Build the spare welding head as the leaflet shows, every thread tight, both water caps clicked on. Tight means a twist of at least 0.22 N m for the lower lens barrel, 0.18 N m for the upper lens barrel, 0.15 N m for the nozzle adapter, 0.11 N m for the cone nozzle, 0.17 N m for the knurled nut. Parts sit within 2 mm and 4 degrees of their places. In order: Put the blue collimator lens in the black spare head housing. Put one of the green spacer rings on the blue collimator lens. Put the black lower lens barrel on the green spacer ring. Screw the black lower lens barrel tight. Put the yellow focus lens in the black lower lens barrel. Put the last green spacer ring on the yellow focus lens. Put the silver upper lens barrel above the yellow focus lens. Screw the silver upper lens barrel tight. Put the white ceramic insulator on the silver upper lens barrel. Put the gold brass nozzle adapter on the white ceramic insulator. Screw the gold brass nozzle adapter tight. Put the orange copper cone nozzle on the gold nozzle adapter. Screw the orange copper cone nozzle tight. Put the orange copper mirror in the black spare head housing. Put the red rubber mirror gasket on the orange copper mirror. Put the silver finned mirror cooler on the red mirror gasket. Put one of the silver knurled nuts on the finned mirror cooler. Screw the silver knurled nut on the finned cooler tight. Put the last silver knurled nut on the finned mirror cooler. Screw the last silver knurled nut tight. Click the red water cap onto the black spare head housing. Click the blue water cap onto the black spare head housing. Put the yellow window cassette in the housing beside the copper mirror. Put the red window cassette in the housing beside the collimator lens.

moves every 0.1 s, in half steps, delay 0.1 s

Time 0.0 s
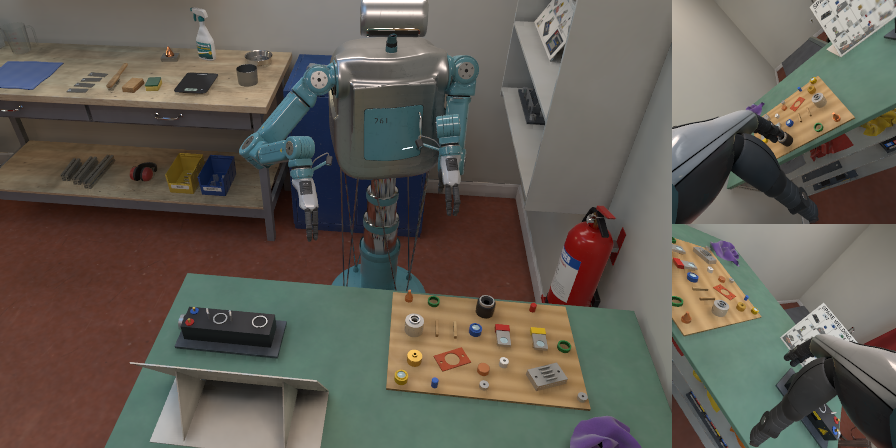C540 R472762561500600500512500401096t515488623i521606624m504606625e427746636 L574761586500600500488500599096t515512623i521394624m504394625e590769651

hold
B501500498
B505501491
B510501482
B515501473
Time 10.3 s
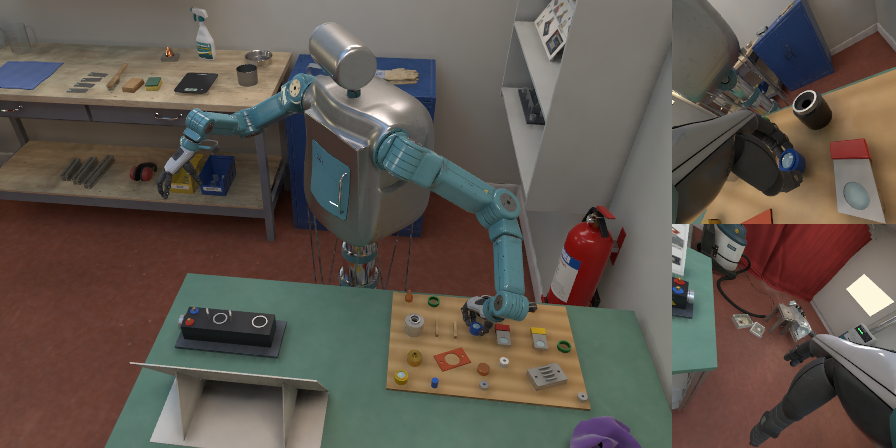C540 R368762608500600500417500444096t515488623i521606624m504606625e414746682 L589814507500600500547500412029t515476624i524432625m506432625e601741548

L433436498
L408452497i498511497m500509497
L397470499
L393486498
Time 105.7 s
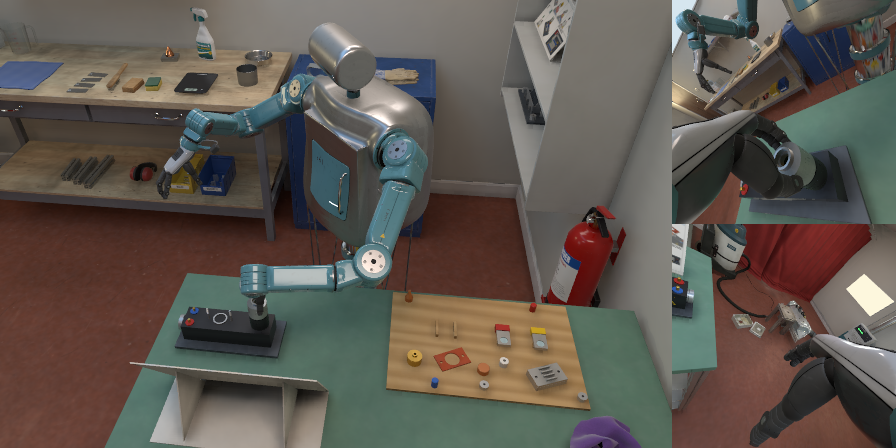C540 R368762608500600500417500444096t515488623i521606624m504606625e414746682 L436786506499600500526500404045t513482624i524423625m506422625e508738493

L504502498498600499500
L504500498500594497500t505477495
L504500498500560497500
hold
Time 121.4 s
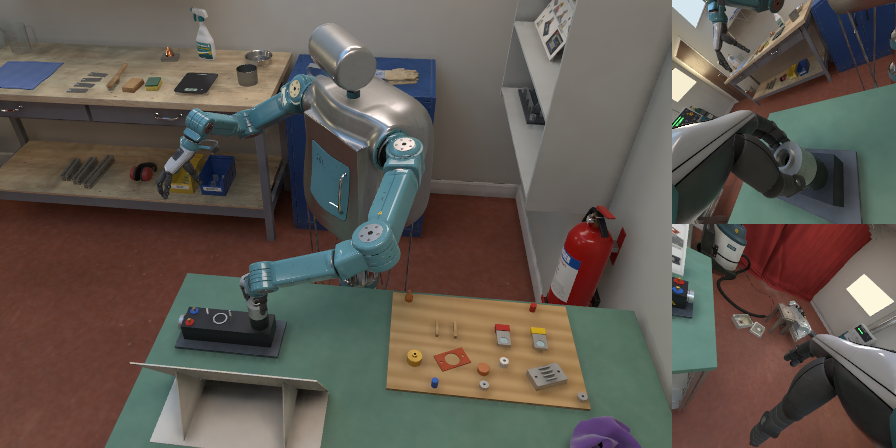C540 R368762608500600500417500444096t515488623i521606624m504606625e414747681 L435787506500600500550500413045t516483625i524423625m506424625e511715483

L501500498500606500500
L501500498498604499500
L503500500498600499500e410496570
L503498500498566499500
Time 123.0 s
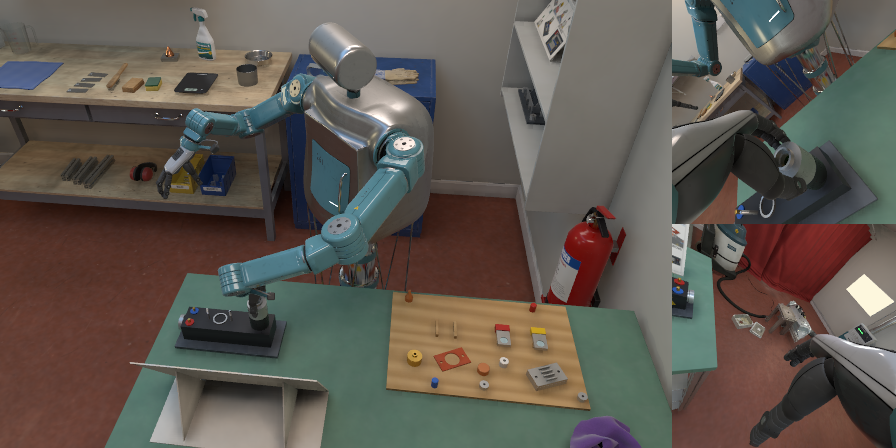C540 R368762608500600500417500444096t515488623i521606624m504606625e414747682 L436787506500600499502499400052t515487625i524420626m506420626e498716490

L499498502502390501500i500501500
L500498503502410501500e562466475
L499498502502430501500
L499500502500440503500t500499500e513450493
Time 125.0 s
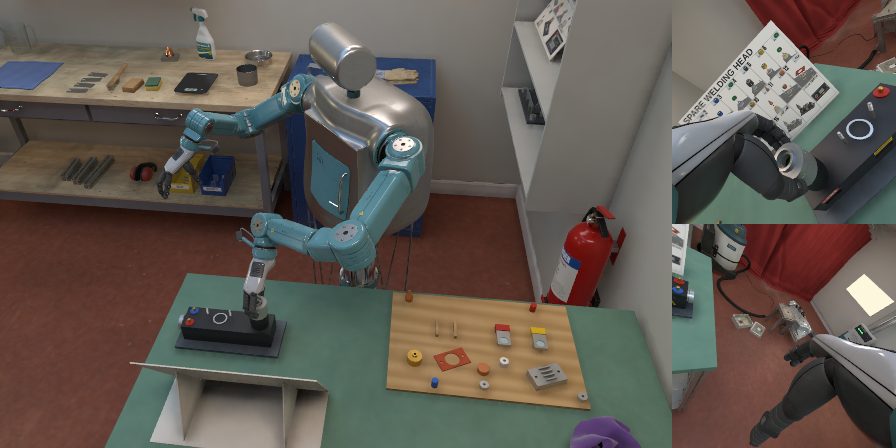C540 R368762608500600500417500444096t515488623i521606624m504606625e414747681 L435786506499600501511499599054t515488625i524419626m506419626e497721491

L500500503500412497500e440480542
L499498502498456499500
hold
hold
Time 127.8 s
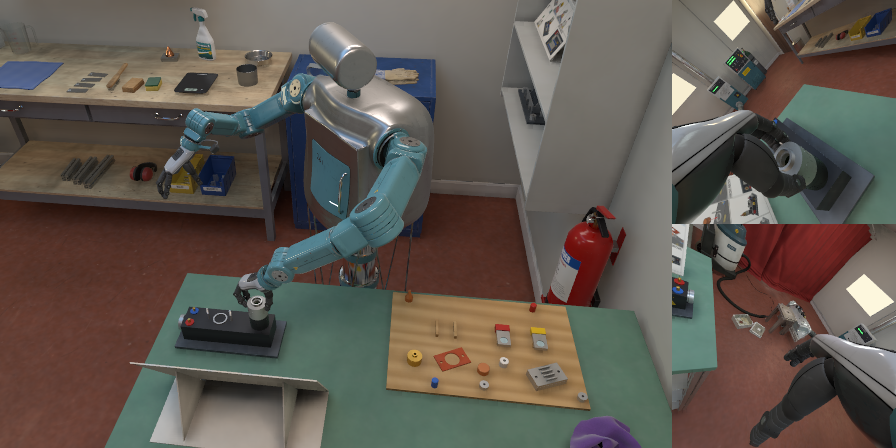C540 R368762608500600500417500444096t515488623i521606624m504606625e414746682 L435787506500600500592500460045t516483625i525423626m506424626e513696482

L502498501500518500500
L502498501500520500500t500476494
L500500500500536500500e507552501
L501500498500562500500
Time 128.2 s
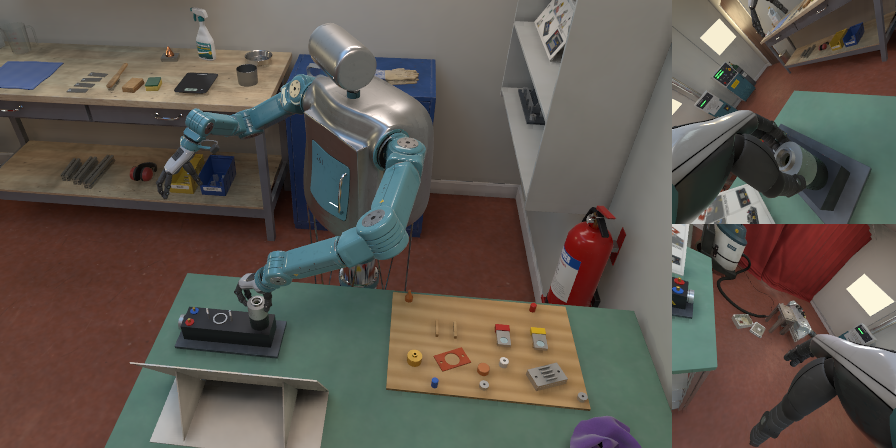C540 R368762608500600500417500444096t515488623i521606624m504606625e414747681 L435787506500600500585500448045t516483625i525423626m506424626e516704481

L501498498500584500500
L500500500500596500500
L500500500500602500500
L501498498500606500500
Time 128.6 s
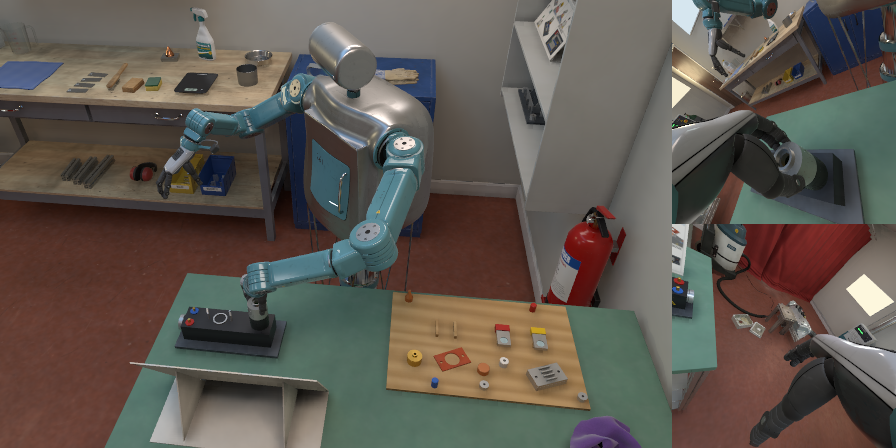C540 R368762608500600500417500444096t515488623i521606624m504606625e414746682 L435787506500600500545500410045t515483624i525423626m506424626e510715484

L501498498498606499500
L500500500498606499500e402500571
L502498501498592499500
L500498500498554499500
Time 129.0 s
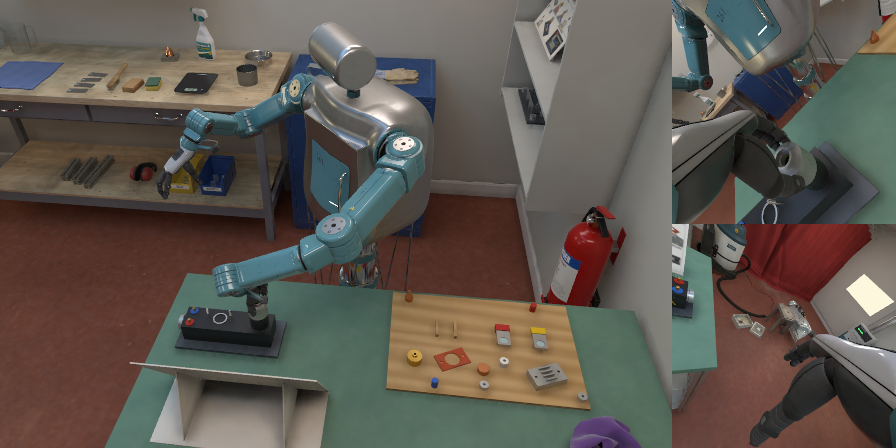C540 R368762608500600500417500444096t515488623i521606624m504606625e414747681 L435787506500600501469501405045t515483624i525423626m506424626e489718496

L501498498
hold
hold
L501498498499496502500t501484498i498508499m501509498
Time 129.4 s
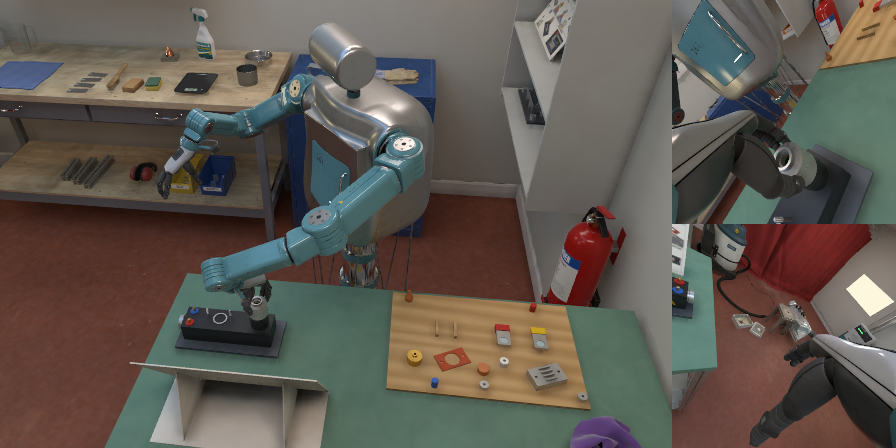C540 R368762608500600500417500444096t515488623i521606624m504606625e414747681 L435787506500600501448501415045t515483624i525424626m506424626e484718501

L501498498499492502500t500496500i500502500m500502500e509490489
L500498500500486500500t500501500i500499500m500499500
L500498500500476500500t501501500i500499500m500499500
L500500500500448500500t501501500i500498500m500498500
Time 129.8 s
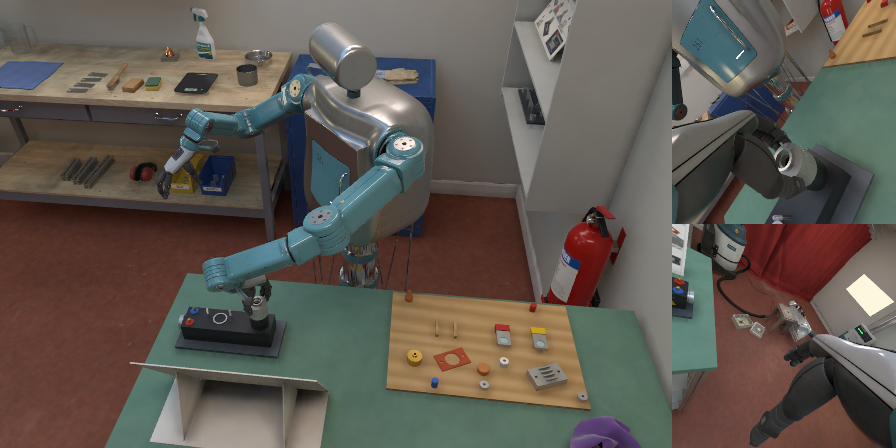C540 R368762608500600500417500444096t515488623i521606624m504606625e414747682 L435787506500600500452500412047t514485625i525423626m506423626e485717500

L501500498500420500500t501502500i500498500m500498500
L501500498500402500500t501503500i500496500m500497500e592490437
L500500500500392500500i500497500
L500500500502386501500m500498500e603476449
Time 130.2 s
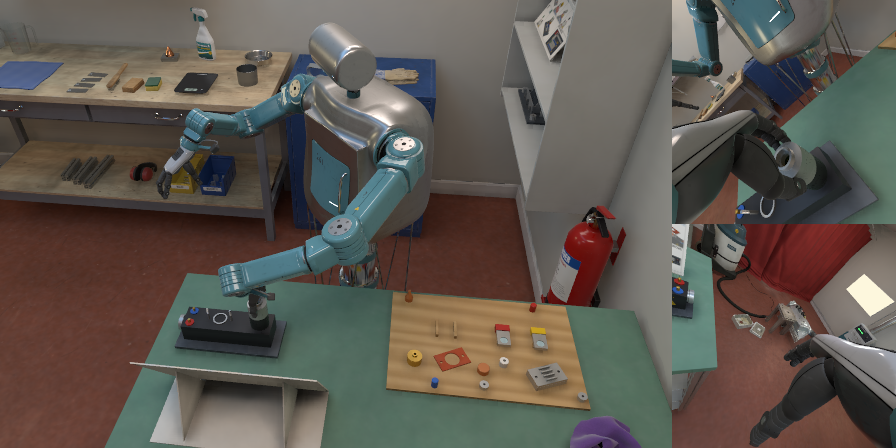C540 R368762608500600500417500444096t515488623i521606624m504606625e414747682 L435787506500600499502499400052t515487624i525420626m506420626e498716490

L500500500502390501500t500500499
L502498501502408501500t500499500i499501500m500500499
L502500501502430501500e534462486
L499500502500440503500
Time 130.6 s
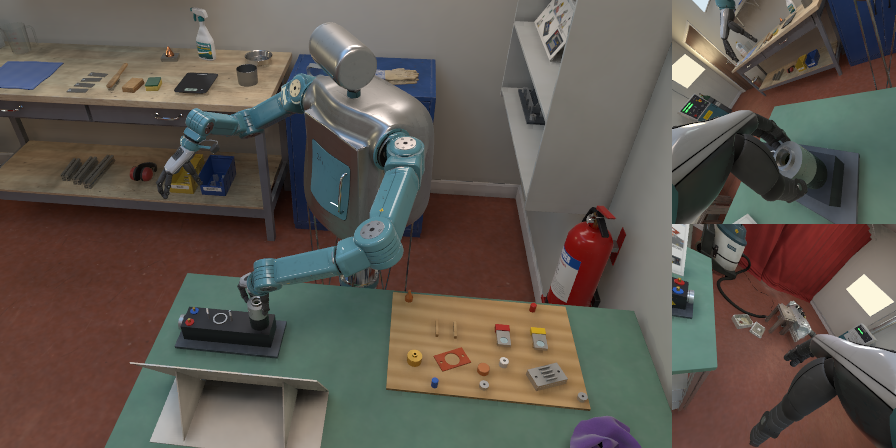C540 R368762608500600500417500444096t515488623i521606624m504606625e414747682 L435787506501600499571499430055t515488624i525418626m506418626e515711481

L500500500500444500500e498438499
L502498501502450501500e490446503
L502498501502456501500e496474502
L500500503501460498500e510510497
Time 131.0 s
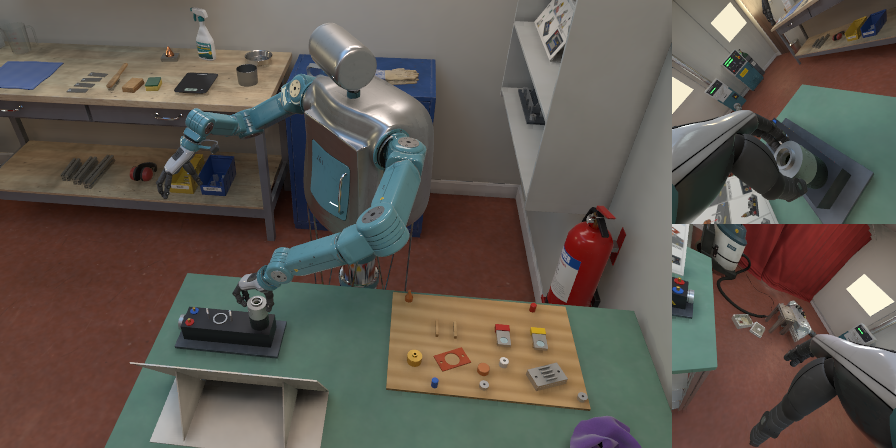C540 R368762608500600500417500444096t515488623i521606624m504606625e414747681 L435787506500600499593500464054t515488624i524419626m506419625e516700481

L500502500501460498500
L498500499500458500500e528550494
L500500500500440500500
L500500497498414499500
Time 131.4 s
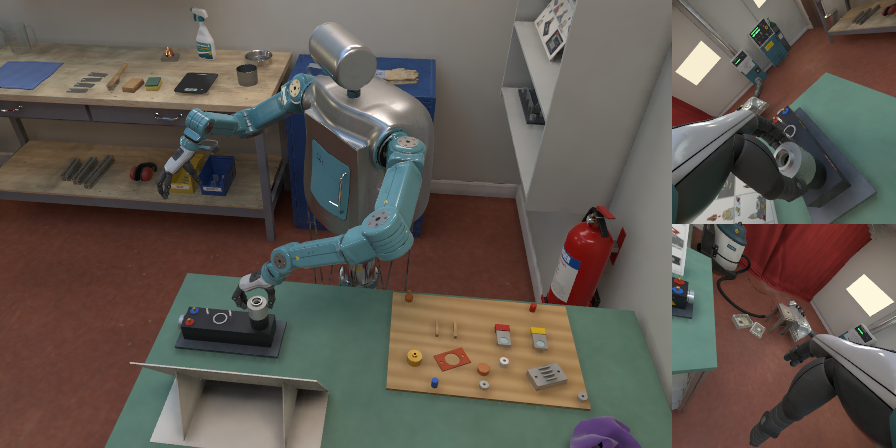C540 R368762608500600500417500444096t515488623i521606624m504606625e414746682 L436787506501600501600499492054t515488624i524419626m506419625e519705480

L497498498499396502500m501500500
L497498500498390503500
L499500502499388502500
L499502502498388499500e414532539
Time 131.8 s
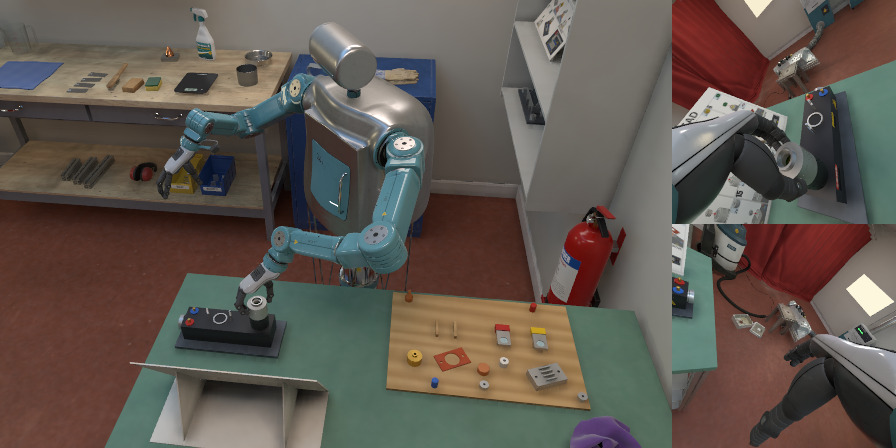C540 R368762608500600500417500444096t515488623i521606624m504606625e414746682 L435786506500600501581499559054t515488624i524419626m507419625e515716482

L500502500500386497500e408522547
L499500502498386499500
L500500503500388497500e424520555
L503502502500388497500t500499500e424494552
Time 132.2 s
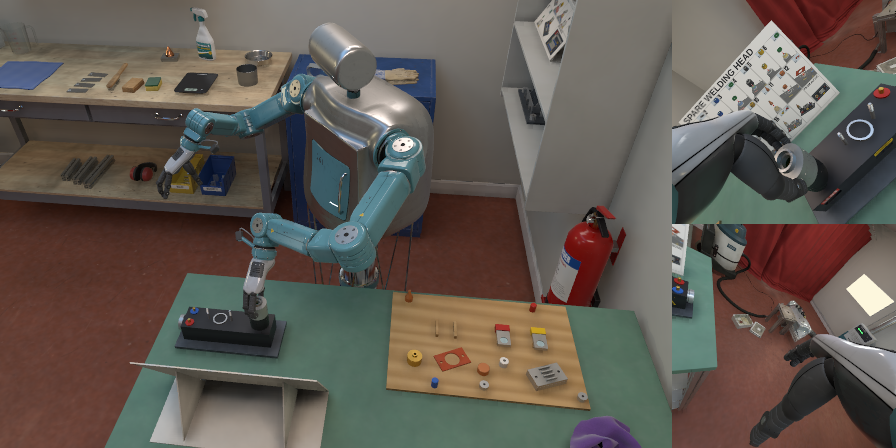C540 R368762608500600500417500444096t515488623i521606624m504606625e414747681 L435786506499600501511499599054t515488624i524419626m507419625e498722491

L500500503500412497500e441478540
L499500502498456499500
hold
hold
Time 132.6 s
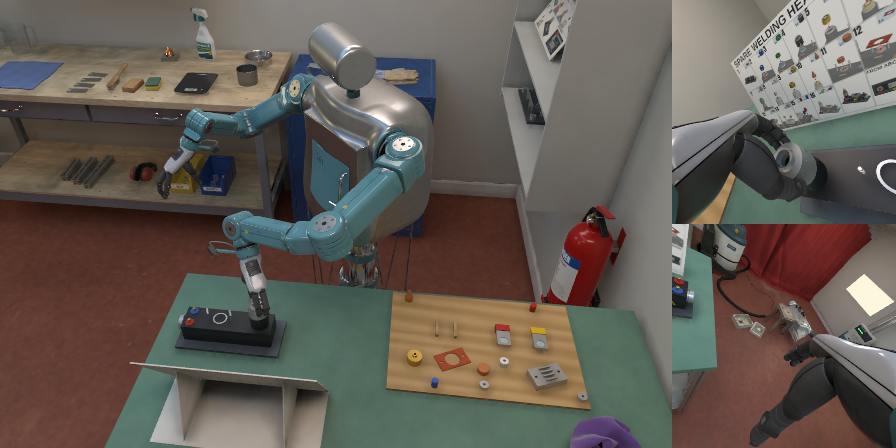C540 R368762608500600500417500444096t515488623i521606624m504606625e414746681 L435786506500600500452500588054t515487624i524419626m507419625e487721499

hold
L497500500500504500500t500495500i500505500m500505500
L497498500500512500500
L500498500500538500500t500495500i500505500m500505500
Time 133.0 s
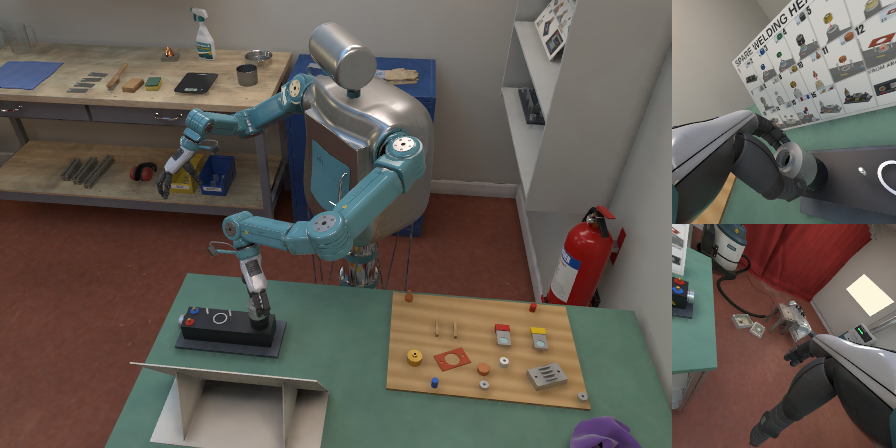C540 R368762608500600500417500444096t515488623i521606624m504606625e414747681 L435787506500600500453500588052t515487624i524420626m507420625e486721499

L501500498500568500500i500502500m500501500e530476468
L500500500500588500500t500488498i499506499m499505499
L500500500500598500500t501480496i499509498m499508498
L501500498500602500500t501477495i499511498m500510497e565468452
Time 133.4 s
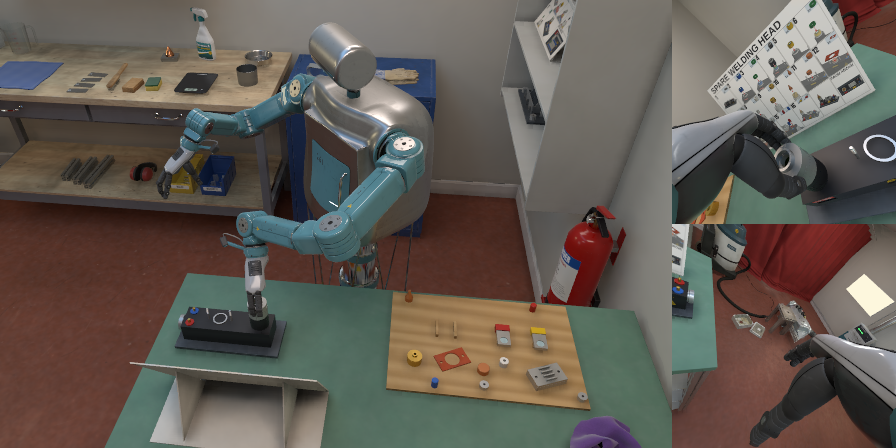C540 R368762608500600500417500444096t515488623i521606624m504606625e414747682 L435786506500600500495500600047t516485625i524423626m507422625e492717494

L501500498500602500500t500476495i499512498m500512497
L501500498501602498500e576468458
L501500498501602498500
L501500498502604501500e571466471
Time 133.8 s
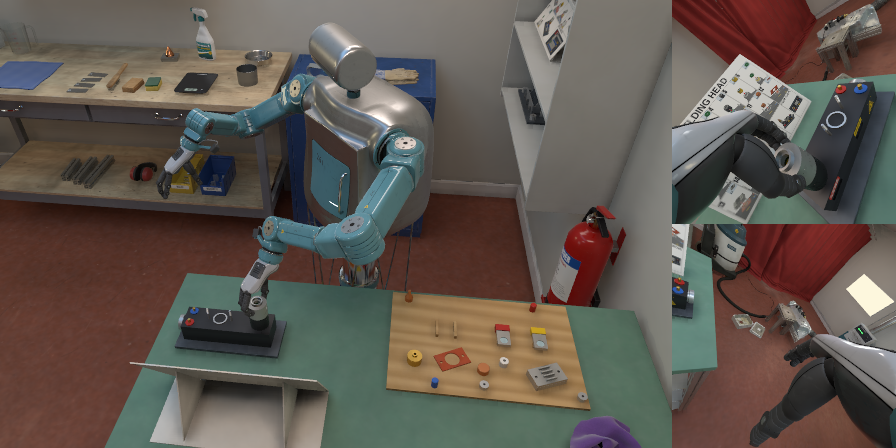C540 R368762608500600500417500444096t515488623i521606624m504606625e414747682 L435787506501600500564500577045t516483624i524424625m506423625e506711485

L502500497502602501500
L502502497503598500500
L503502500503592500500e496440502
L501500498502570501500
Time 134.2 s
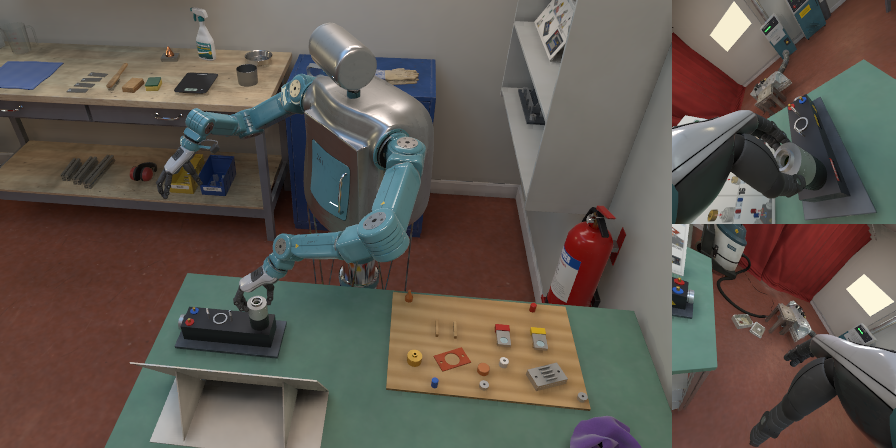C540 R368762608500600500417500444096t515488623i521606624m504606625e414747682 L435787506501600500599499513044t516483624i524424625m506423625e517704480

L500500497500540500500
L500502500500524500500
L498500496500518500500e465464519
L499500494498518499500
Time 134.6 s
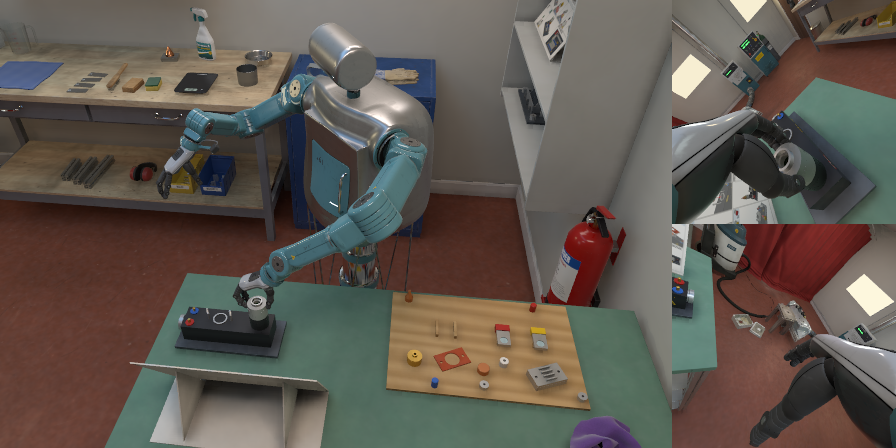C540 R368762608500600500417500444096t515488623i521606624m504606625e414747681 L436787507500600500597500476044t515483624i524424625m506423625e511692483

L498500496497518500500e506514495
L498500499500520500500t498477495m500511497
L498500499500520500500
L500500497502520501500
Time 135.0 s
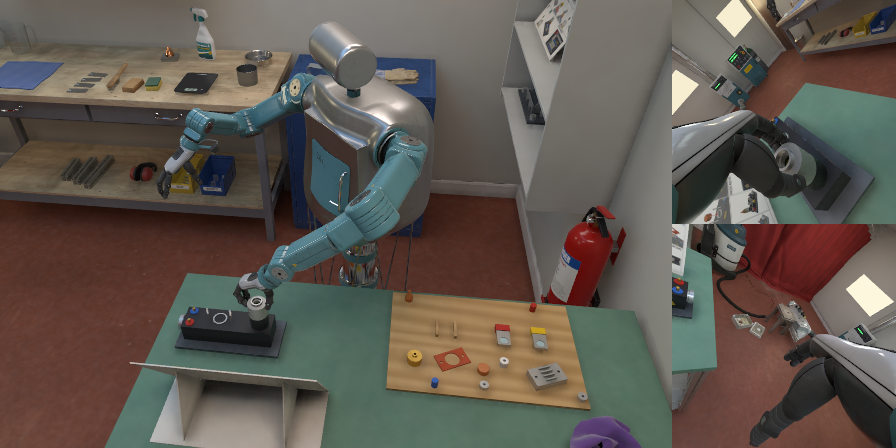C540 R368762608500600500417500444096t515488623i521606624m504606625e414746682 L435787506500600500593500463044t516483624i524424625m506424625e511694483

L500500497500520500500
L498500496500524500500
L498500496500546500500
L498500496500568500500
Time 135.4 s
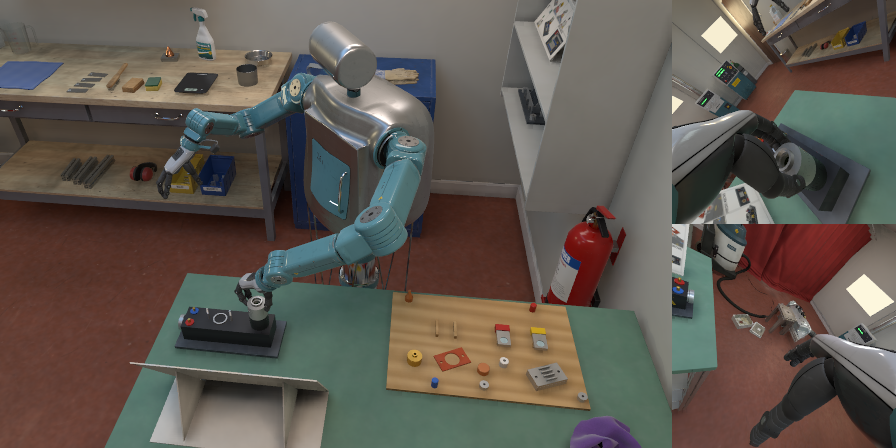C540 R368762608500600500417500444096t515488623i521606624m504606625e414746682 L436787506500600500586500449045t515483624i524424625m506423625e515702481

L498500496500582500500
L498500496500594500500
L497500498500600500500e421528537
L497500498500604500500
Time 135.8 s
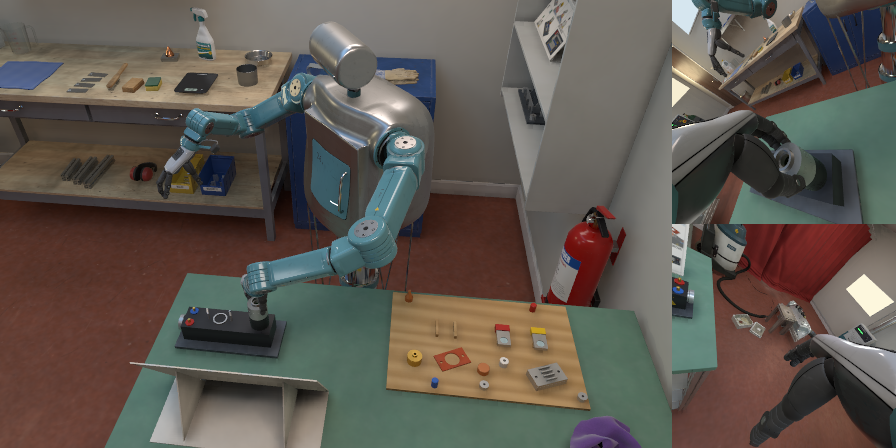C540 R368762608500600500417500444096t515488623i521606624m504606625e414746682 L436787506500600500544500410045t516483624i524424625m506423625e509713484

L498500499500596500500
L500500500500582500500t495477495e424506552
L500500500498570499500
L500500500498564499500t490477495
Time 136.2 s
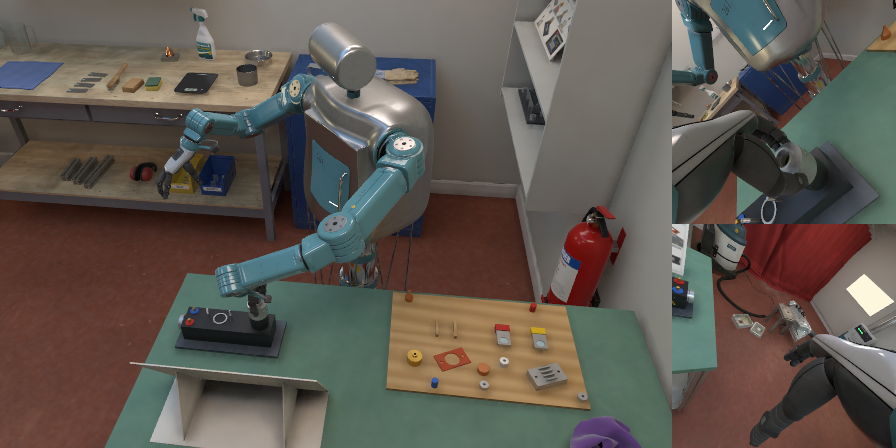C540 R368762608500600500417500444096t515488623i521606624m504606625e414747681 L435787506499600501478501402044t521483624i523424626m506424625e492716494

L498500499498548499500
L496500502500526500500t485479494
Lt483480494m501512497
hold
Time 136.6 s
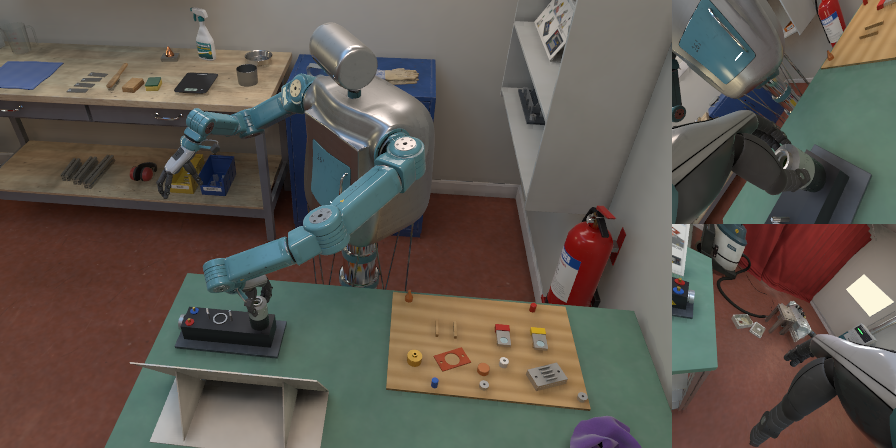C540 R368762608500600500417500444096t515488623i521606624m504606625e414747681 L436787505500600501449500414041t525480624i523425625m506423625e484717500

hold
L497500500500500500500
hold
L496500502
hold
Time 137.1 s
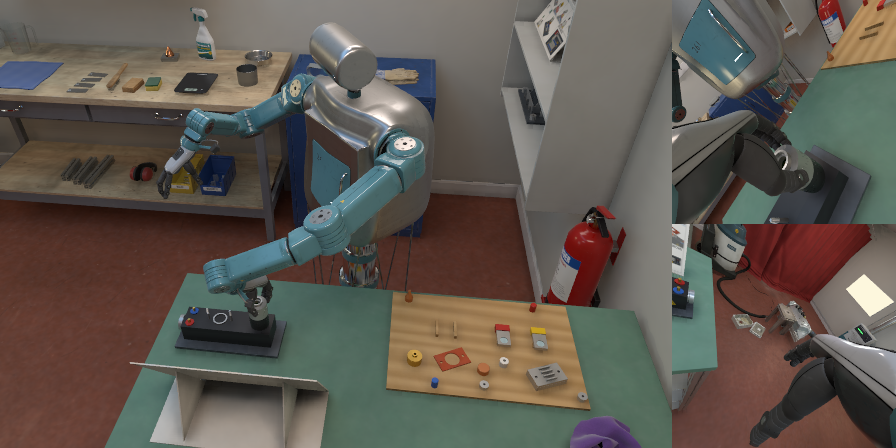C540 R368762608500600500417500444096t515488623i521606624m504606625e414747682 L437787505500600501450501413041t523480624i523426625m506423625e485717500

Lt491483496i500508498m501511497
L492500504499498502500t494492499i500504500m501505499
L489500507499490502500t500501500i500499500m499500500
L491500505500482500500m499499500
L491500505500478500500t499502500i499498500m499499500
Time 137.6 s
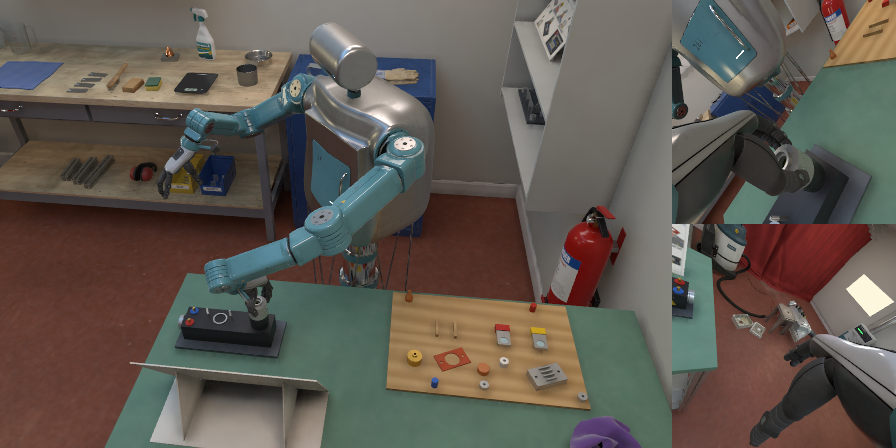C540 R368762608500600500417500444096t515488623i521606624m504606625e414747682 L436787505500600500453500412043t524481624i524425626m507422625e486717499

L495500504498484499500t498501500i499499500m500498500
L497500500500492500500t497503500i499497500m500496500
Lt493505500i499496500m501495500
Lt491505500i500496500m501498500
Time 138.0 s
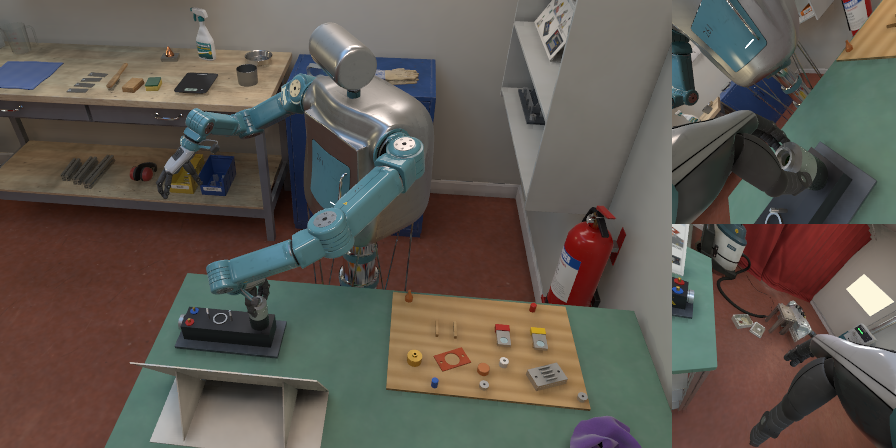C540 R368762608500600500417500444096t515488623i521606624m504606625e414747682 L435787506500600500463500407050t524485624i524421626m506420625e487717497

Lt493503500m501500500
Lt496500500i501499500
L503500500m500501500
Li500501500
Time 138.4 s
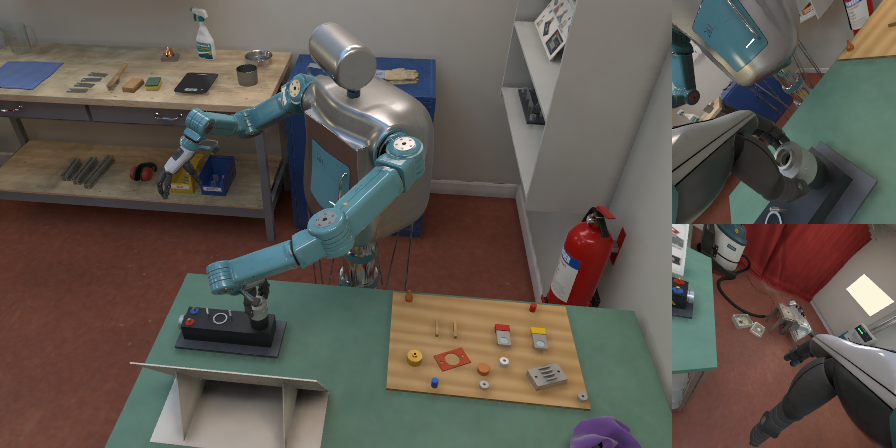C540 R368762608500600500417500444096t515488623i521606624m504606625e414747682 L435787506500600500464500407057t516489624i524417626m507417625e487717497

L503498500
L501498498
hold
hold
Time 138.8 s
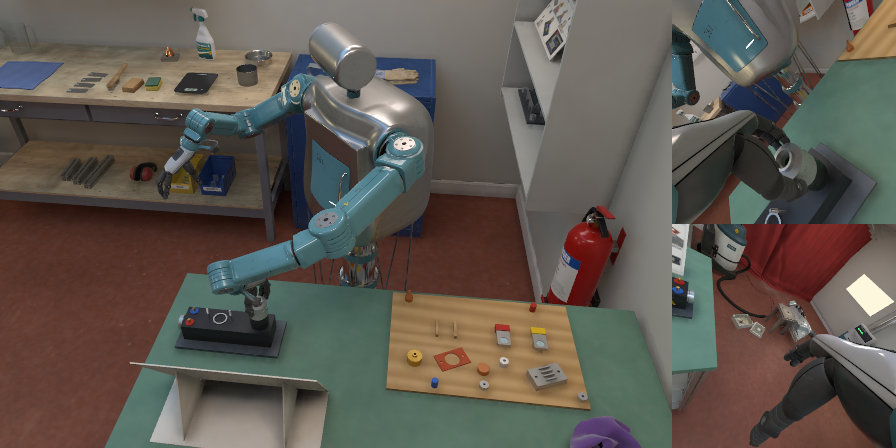C540 R368762608500600500417500444096t515488623i521606624m504606625e414747682 L436787506500600500464500407055t515488624i524418626m506418625e488717497

L500474500
L506452499500498500500
L537466491500486500500e554470453
L572498485500472500500e593480436
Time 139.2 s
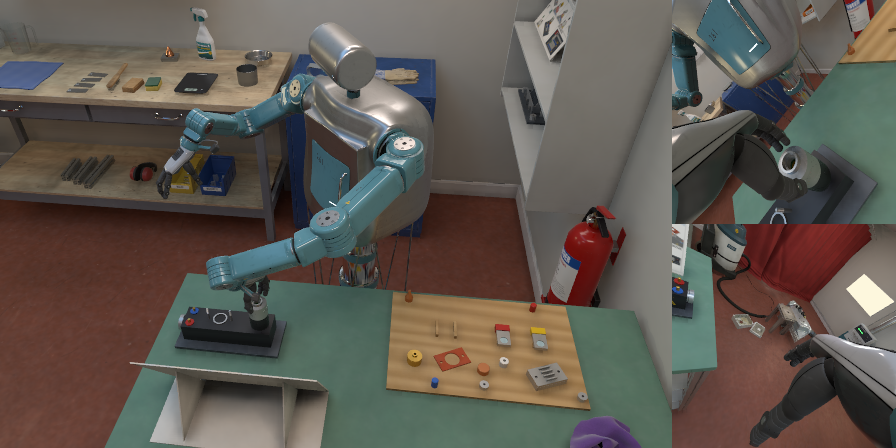C540 R368762608500600500417500444096t515488623i521606624m504606625e414747682 L436781506500600500464500407055t515488624i524418626m506418625e489714495

L593514481501464498500
L591516484501464498500
L559512493500476500500
L521504499
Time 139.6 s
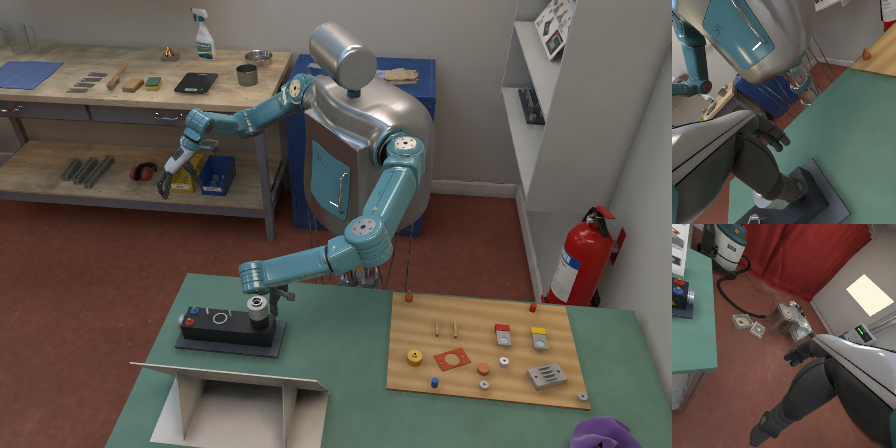C540 R368762608500600500417500444096t515488623i521606624m504606625e414747682 L453783502500600500486500401055t515488624i524418626m506418625e511711483

hold
hold
hold
hold
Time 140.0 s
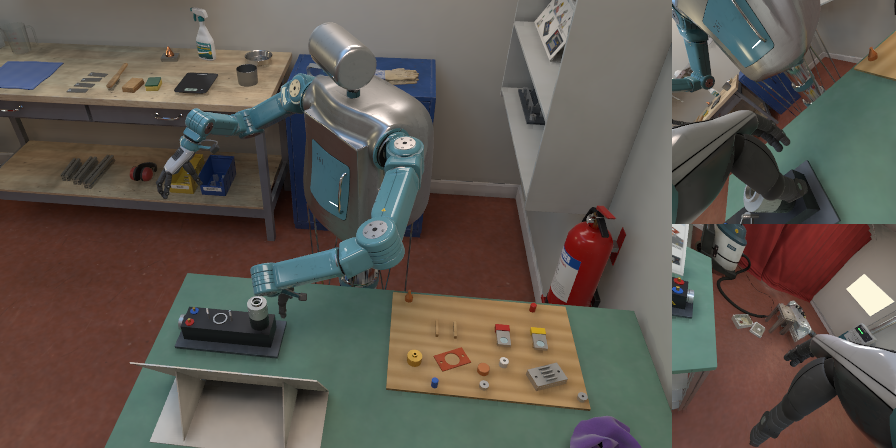C540 R368762608500600500417500444096t515488623i521606624m504606625e414747682 L455783502500600500490500400055t515488624i524418626m506418625e515711481

hold
Le504524501
Le510544503
Le514548505
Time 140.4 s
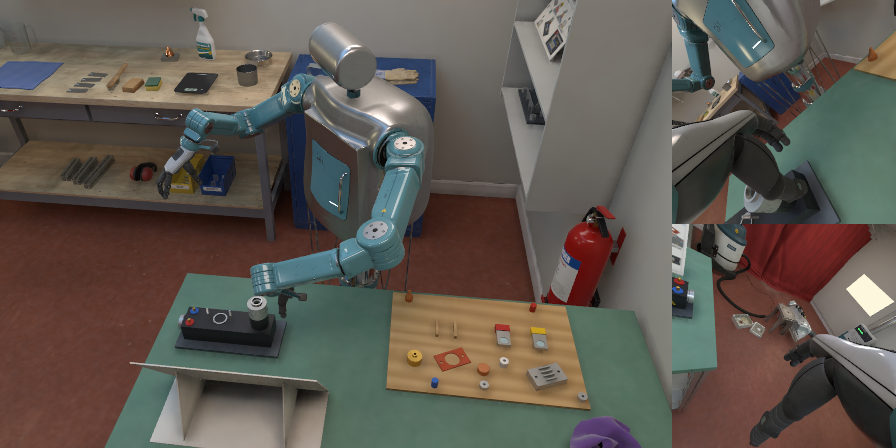C540 R368762608500600500417500444096t515488623i521606624m504606625e414747681 L455783502500600500490500401055t515488624i524418626m506418625e516713481

Le509546507
Le507546511
Le506546512
Le502544514
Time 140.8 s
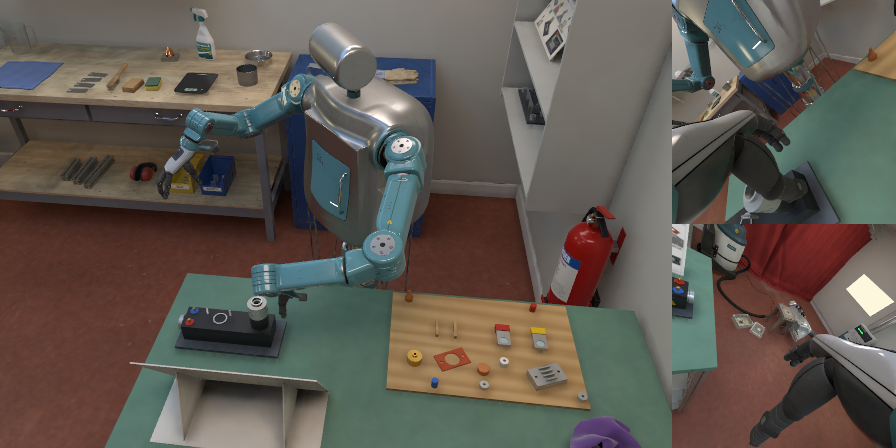C540 R368762608500600500417500444096t515488623i521606624m504606625e414747681 L456783502500600500490500400055t515488624i524418626m506418625e518723483

Le499546517
Le498546519
Le496546522
Le493546525
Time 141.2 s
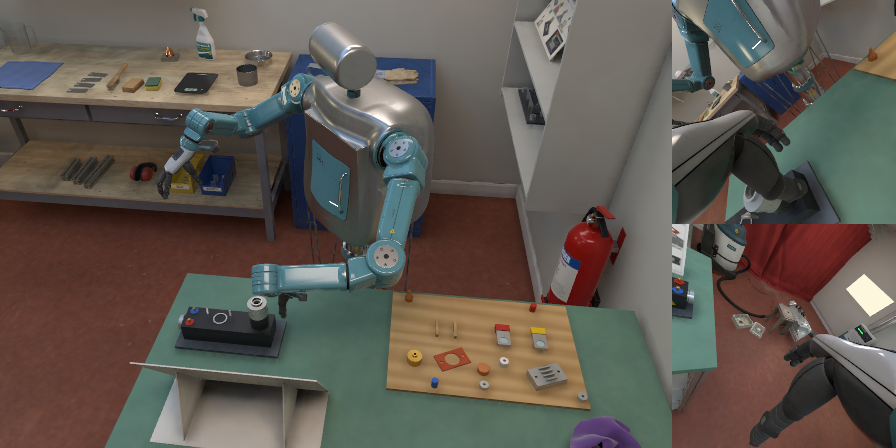C540 R368762608500600500417500444096t515488623i521606624m504606625e414747682 L455783502500600500490500400055t515488624i524418626m506418625e518733486

Le492544527
Le488544529
Le484544533
Le484536531
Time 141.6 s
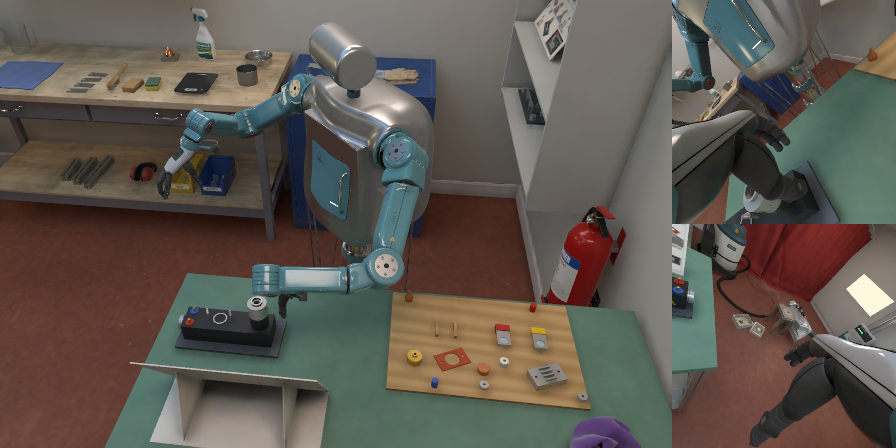C540 R368762608500600500417500444096t515488623i521606624m504606625e414747681 L455783502500600500490500400055t515488624i524418626m506418625e517743492

hold
L500500500
hold
hold
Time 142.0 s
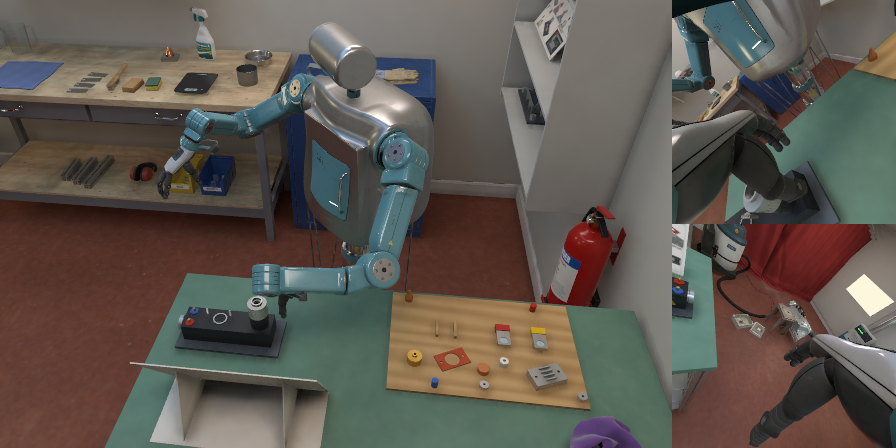C540 R368762608500600500417500444096t515488623i521606624m504606625e414747681 L455783502500600500490500400055t515488624i524418626m506418625e515747496

hold
L526502495500490500500
L556506490500480500500
L581508487500470500500e606508484
L597508487503464500500
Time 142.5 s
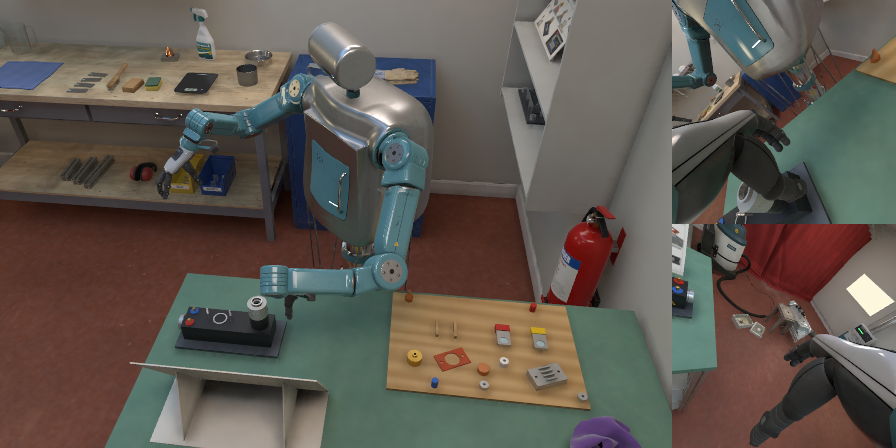C540 R368762608500600500417500444096t515488623i521606624m504606625e414747682 L461784501500600499497499400055t515488624i524418626m506418625e522749495

L603508484503462500500
L603510484500462500500
L603510484500462500500
L603510484501462498500
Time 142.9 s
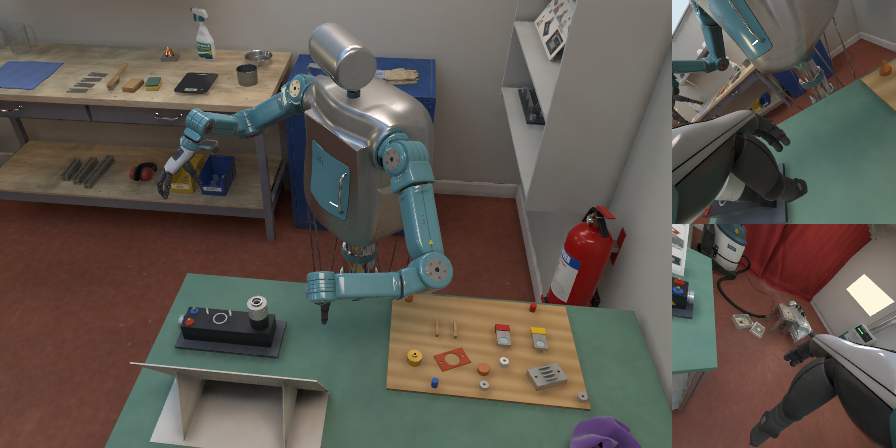C540 R368762608500600500417500444096t515488623i521606624m504606625e414747682 L482786498500600500525500403055t515488624i524418626m506418625e551747494

L599508486501464498500e614464536
L597508487501466498500e597492558
L598510485501464498500e589506574
L603512484501462498500
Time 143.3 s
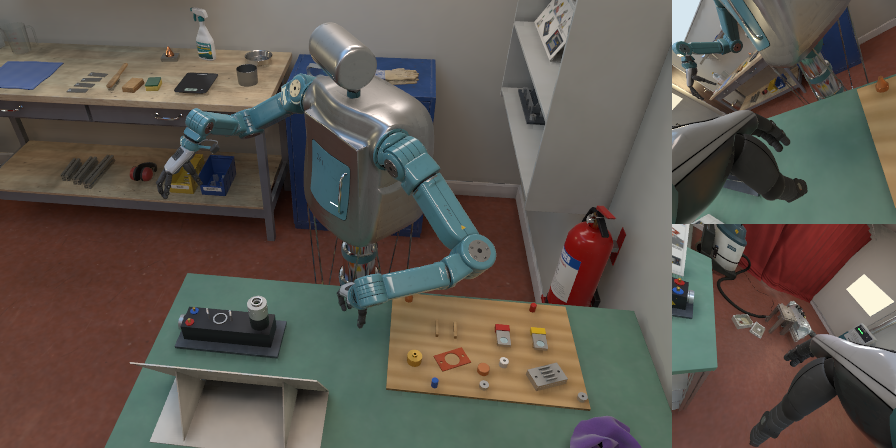C540 R368762608500600500417500444096t515488623i521606624m504606625e414747682 L503787495499600500550500413055t515488624i524418626m506418625e576740501

L606512484501462498500
L608512485500462497500
L606512484500462497500e544516593
L607512487500462497500e531518587
